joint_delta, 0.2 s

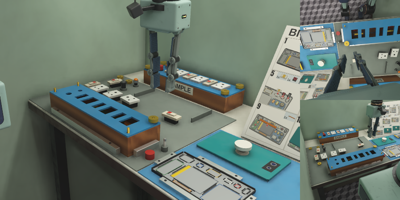R joints -21 33 -45 115 -146 -45 126, 450 -112 949, 1 1 -100, -18 98 0, 30. Torso joints 392. Base. Camera -69 -619 1200, 64 67 -38, 73 -68 2

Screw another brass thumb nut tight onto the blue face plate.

R508492525510527535463500 B500500500
